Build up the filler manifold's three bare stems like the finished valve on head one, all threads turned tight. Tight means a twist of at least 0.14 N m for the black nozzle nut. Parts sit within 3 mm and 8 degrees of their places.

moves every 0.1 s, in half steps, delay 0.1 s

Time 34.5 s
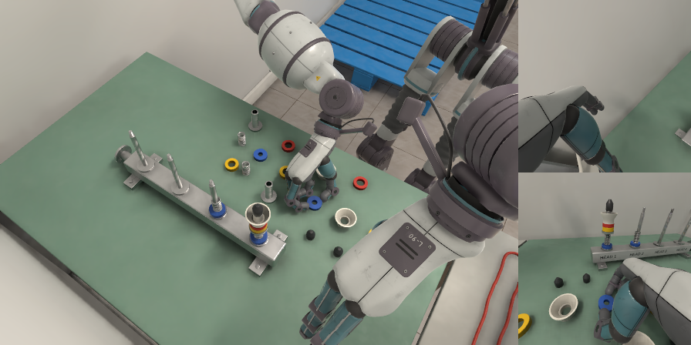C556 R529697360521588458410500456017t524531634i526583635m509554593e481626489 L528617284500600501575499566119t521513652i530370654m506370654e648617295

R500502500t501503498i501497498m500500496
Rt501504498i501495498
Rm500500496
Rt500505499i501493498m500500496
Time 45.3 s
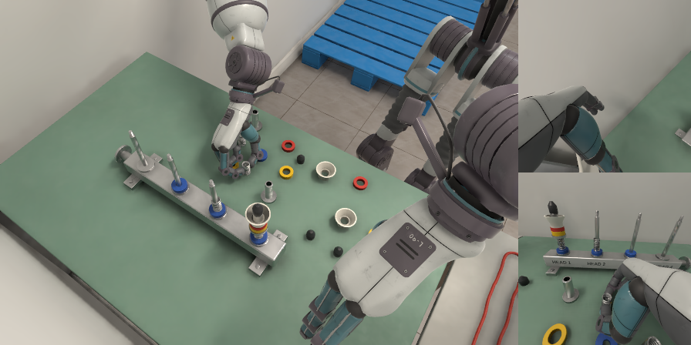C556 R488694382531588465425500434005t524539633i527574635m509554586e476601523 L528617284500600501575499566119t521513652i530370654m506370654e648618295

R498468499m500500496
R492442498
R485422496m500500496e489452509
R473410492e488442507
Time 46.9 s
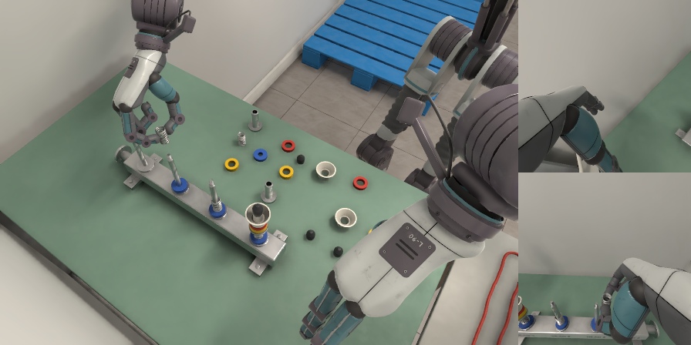C556 R448647368531588465425500434006t524539633i527574635m509556579e468573516 L528618284500600501575499566119t521513652i530370654m506370654e648617295

hold
hold
hold
hold
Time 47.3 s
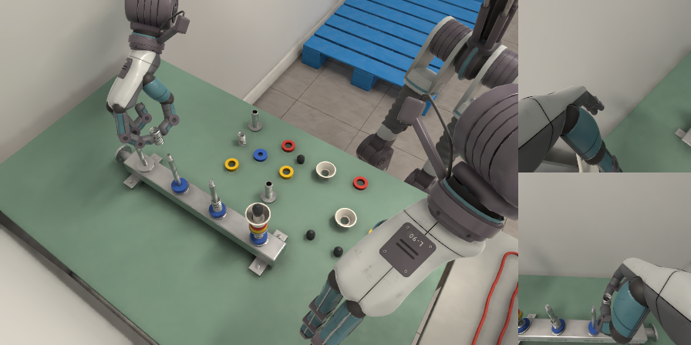C556 R446646368531588465425500434006t524539633i527574635m509556579e468572515 L528617284500600501575499566119t521513652i530370654m506370654e648618295

hold
R510504488
R519506477
R525510472
R519512477
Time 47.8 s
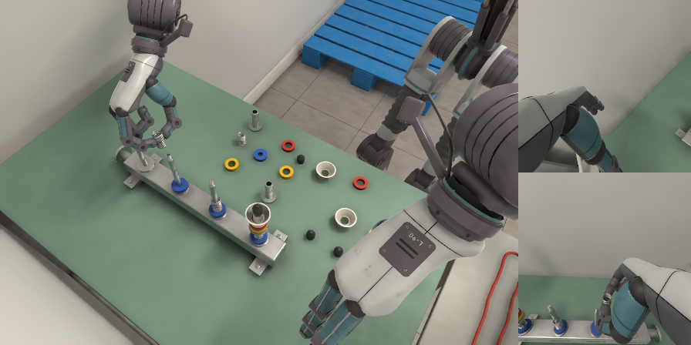C556 R447647366531588465425500434006t524539633i527574635m509556579e468573513 L528617284500600501575499566119t521513652i530370654m506370654e648618295

R512518487
R503522497
R499524502
R499522502
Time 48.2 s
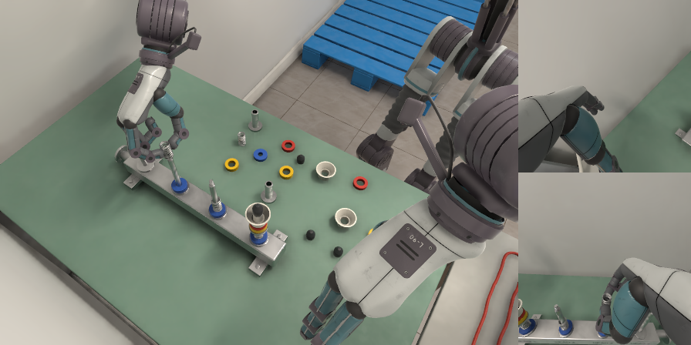C556 R451651362531588465425500434006t524539633i527574635m509556579e467576510 L528618284500600501575499566119t521513652i530370654m506370654e648618295

R500528500
R498538499e499508489
R498556499
R501570498
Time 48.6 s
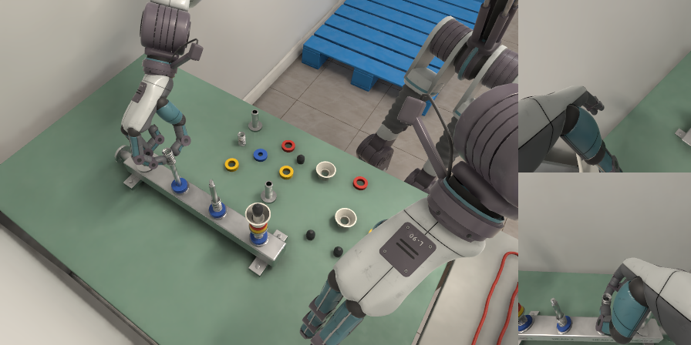C556 R451656362531588465425500434006t524539633i527574635m509556579e467578509 L528617284500600501575499566119t521513652i530370654m506370654e648618295

R500580500
R498572501
R499552502
R502536501t501505499i501495498
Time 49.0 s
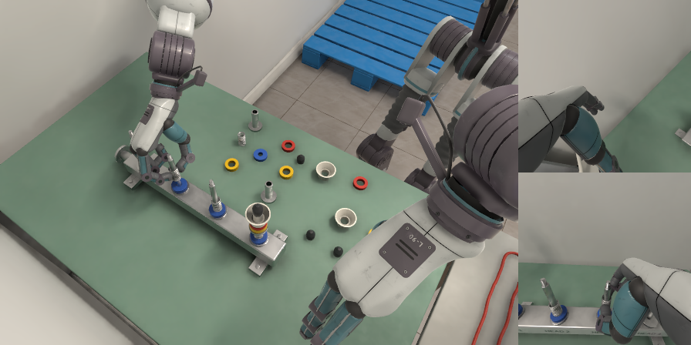C556 R450673362531588465425500434006t524538633i527574635m509556579e468585506 L528618284500600501575499566119t521513652i530370654m506370654e648618295

R500520500t500502499i500498499e500504492
R500512500t500499500i500501500
hold
R500506500t500499500i500501500
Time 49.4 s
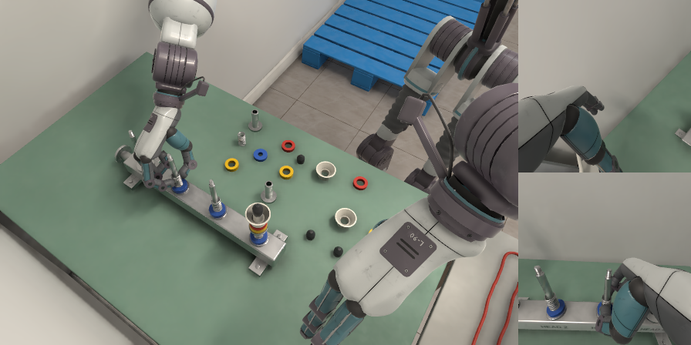C556 R451678362531588465425500434007t524538633i527574635m509556579e468587505 L528617284500600501575500566119t521513652i530370654m506370654e648617295

Rt500499500i500501500
Rt500497500i499503500
Rt500493500i499509499m500499504
Rt500492501i499509500m500498508
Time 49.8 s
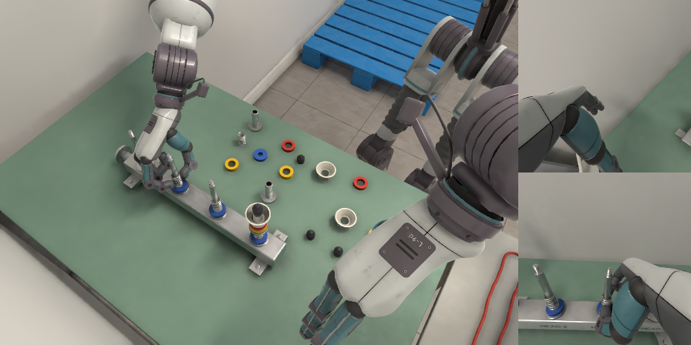C556 R451678362531588465425500434010t524536633i526576635m509556579e468588505 L528617284500600501575499566119t521513652i530370654m506370654e648617296

Rt500496500m500498509
R499492504t500501500m500500508
R494476507t500498500i500504500m500500506
R488452513500496500500t500494500i499507500
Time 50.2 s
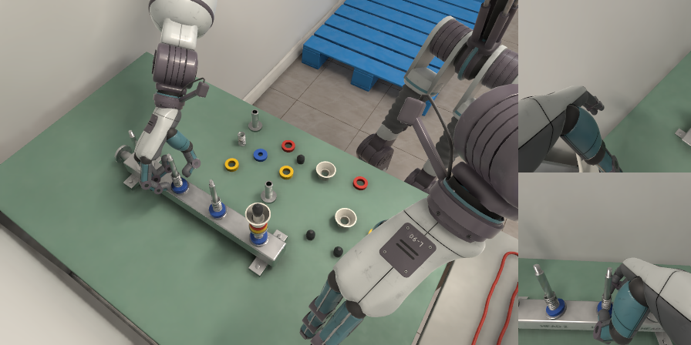C556 R451678363531588465425500434019t524530633i525585635m509554589e468587505 L528618284500600501575499566119t521513652i530370654m506370654e648617296

R483428522500490500500t500494500m500500502
R483414528500486500500t500497500
R487414532501480498500
R494424534501478498500
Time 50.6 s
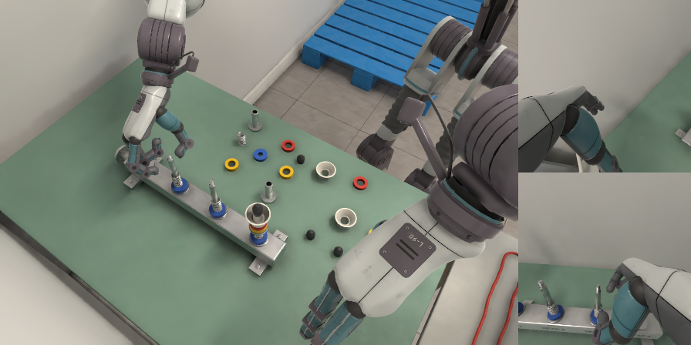C556 R447664367532588466429499430028t524524633i525592635m509554592e468578510 L528617284500600501575499566119t521513652i530370654m506370654e648617296

R504438535500480500500
R517458536502482499500e508482536
R525476535501482498500e509488534
R538498534501482498500
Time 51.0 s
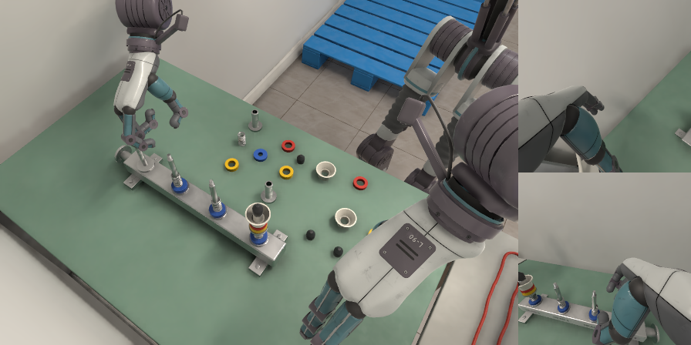C556 R448650374537589472439500420028t524524633i524592635m509554592e469572518 L528618284500600501575499566119t521513652i530370654m506370654e648617295

R547516532500480500500
R555534533500476500500
R566554532501472498500
R571566529501468498500
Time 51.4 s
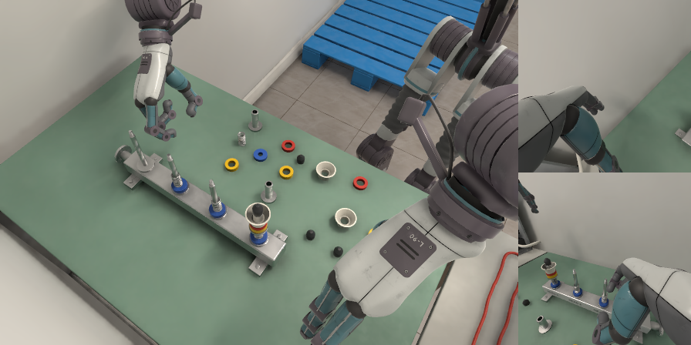C556 R458653382540589478452499412028t524524633i524592635m509554592e471573525 L528617284500600501575499566119t521513652i530370654m506370654e648618295

R570572525501468498500e502530499
R570572523501470498500
R570574523500470500500
R568572524500472500500
